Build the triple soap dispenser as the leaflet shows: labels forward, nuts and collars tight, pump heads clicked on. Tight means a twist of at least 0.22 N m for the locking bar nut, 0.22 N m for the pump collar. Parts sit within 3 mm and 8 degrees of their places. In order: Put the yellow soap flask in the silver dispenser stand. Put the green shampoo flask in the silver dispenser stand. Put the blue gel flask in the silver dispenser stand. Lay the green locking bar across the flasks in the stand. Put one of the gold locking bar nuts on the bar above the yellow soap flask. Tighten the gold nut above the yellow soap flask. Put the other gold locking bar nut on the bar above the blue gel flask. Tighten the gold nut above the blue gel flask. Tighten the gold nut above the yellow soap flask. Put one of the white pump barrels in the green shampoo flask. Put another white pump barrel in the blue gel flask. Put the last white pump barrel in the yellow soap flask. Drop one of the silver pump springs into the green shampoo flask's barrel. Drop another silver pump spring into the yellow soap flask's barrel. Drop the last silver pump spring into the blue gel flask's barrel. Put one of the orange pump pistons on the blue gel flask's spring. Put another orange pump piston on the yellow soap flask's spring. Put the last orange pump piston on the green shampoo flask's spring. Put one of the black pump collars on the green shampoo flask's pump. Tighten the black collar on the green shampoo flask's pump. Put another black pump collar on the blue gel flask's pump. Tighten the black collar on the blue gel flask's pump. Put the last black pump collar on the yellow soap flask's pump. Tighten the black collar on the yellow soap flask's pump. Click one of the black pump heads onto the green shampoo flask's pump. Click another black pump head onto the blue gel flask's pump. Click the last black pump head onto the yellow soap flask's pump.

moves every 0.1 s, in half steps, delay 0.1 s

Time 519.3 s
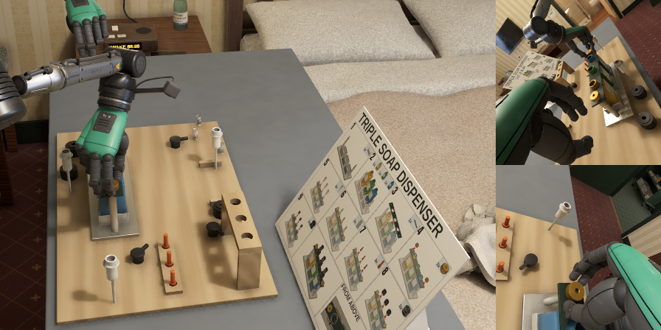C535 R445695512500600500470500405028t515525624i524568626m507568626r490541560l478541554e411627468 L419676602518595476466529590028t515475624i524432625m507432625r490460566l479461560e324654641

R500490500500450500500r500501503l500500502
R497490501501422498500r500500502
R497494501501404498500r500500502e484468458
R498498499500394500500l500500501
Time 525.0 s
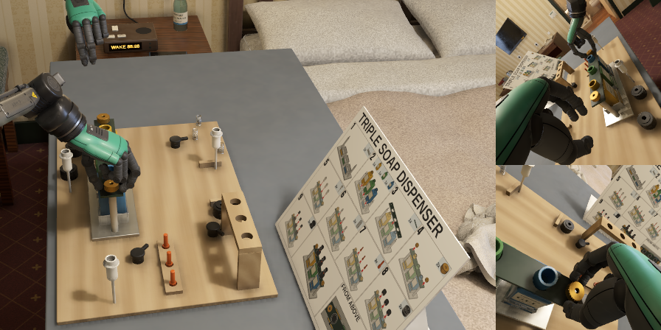C535 R445695513501600500599499513028t515525625i524568626m506569626r490540566l478539559e402624428 L419676602518595476466529590028t515475624i524432625m507432625r490460566l479461560e324654641

R497498501t500506500i500494500m500493500
Rt500506500i500494500
Rt500505500i500493500m500496499
R500500500t500505499i500496499m500495498
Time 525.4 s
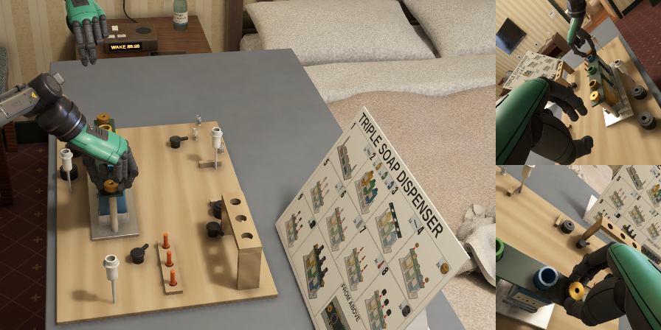C535 R445694513500600501599500513020t515529625i524563626m506565627r490540566l478539559e402624428 L419676602518595476466529590028t515475624i524432625m507432625r490460566l479461560e324654641

Rt501515495i499492497m500491496r500500498l501500498
Rt502524491i498489495m499487494r500500497
Rt502519493i498491496m499489495l501500497
Rr500500497
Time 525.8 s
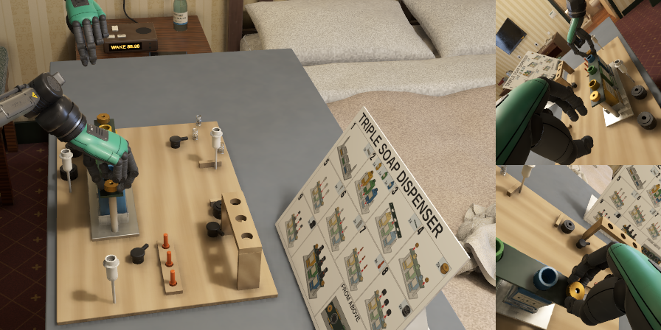C535 R445695513500600500599500513016t516531624i524561625m506563626r490540564l479539557e402624428 L419676602518595476466529590028t515475624i524432625m507432625r490460566l479461560e324654641

Rt501518494r500500497l500500498
Ri499492498r500500497l500500498
hold
Rr500500497l500501498
hold
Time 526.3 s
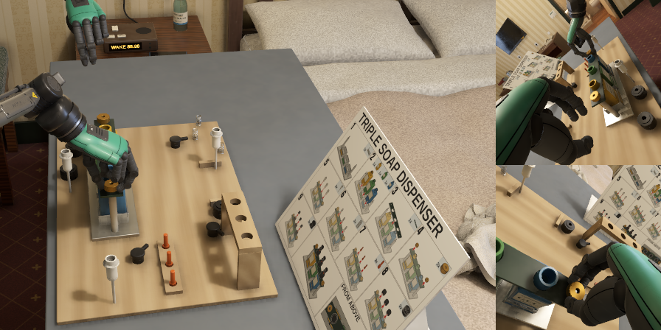C535 R445695513500600500599500513016t515531624i524561625m505563626r491540560l479540554e402624428 L419676602518595476466529590028t515475624i524432625m507432625r490460566l479461560e324654641

R498498499500502500500i498491497r500501498l500501498
R500498500500510500500
R500498500500520500500
R498498499500524500500r499501499l500501499e502484526
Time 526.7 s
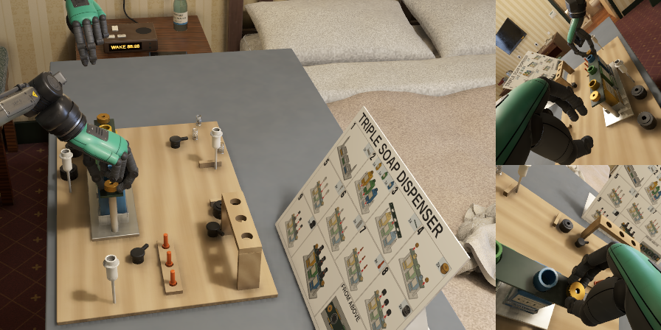C535 R445695513500600501600500509016t515531624i524561625m505563625r491541558l479541552e402624429 L419676602518595476466529590028t515475624i524432625m507432625r490460566l479461560e324654641

R498498499500524500500
R498498499500524500500
R498498499499524502500r500501499
R500498500499524502500t502520493
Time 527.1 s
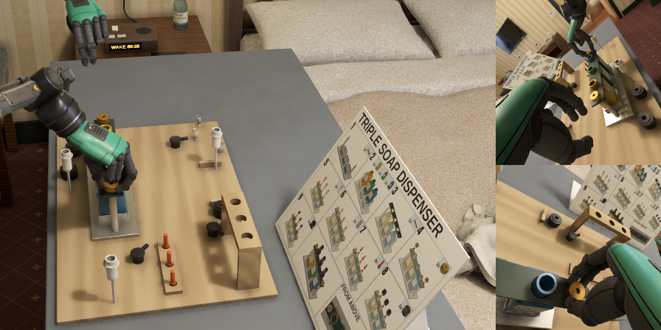C535 R445695513500600501600500491016t515531624i524561625m505564626r490542557l478542551e403621434 L419676602518595476466529590028t515475624i524432625m507432625r490460566l479461560e324654641

R498498499500524500500t503522492i498490496m500488495r500501499
R498498499500524500500t503520493i498491497r500501499
R498498499500522500500t502518494i498492497m500489496
R498498499500522500500
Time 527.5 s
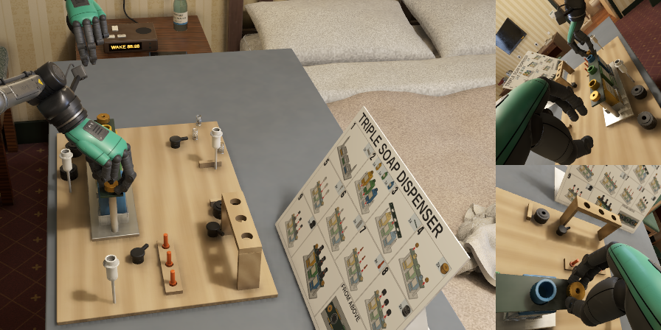C535 R445695513500600501596500474016t515531624i524561625m506564626r490543556l478542551e404620438 L419676602518595476466529590028t515475624i524432625m507432625r490460566l479461560e324654641

R498498499500524500500t502519494i499491497e501490525
R498498499500524500500t503522492i499489496m500487495
R498498499500524500500t503525491i498488496m500486494
R498498499500524500500t504526490m499485494
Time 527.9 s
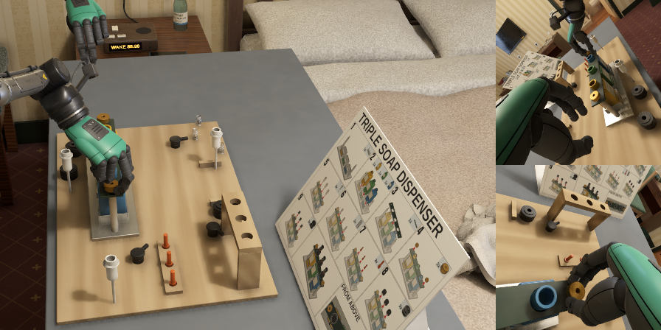C535 R445695513500600501591500458016t514531624i524561625m506564626r490543556l478542551e404619443 L419676602518595476466529590028t515475624i524432625m507432625r490460566l479461560e324654641

R498498499499524502500
R498498499499524502500
R498498499500522500500
R498498499500514500500
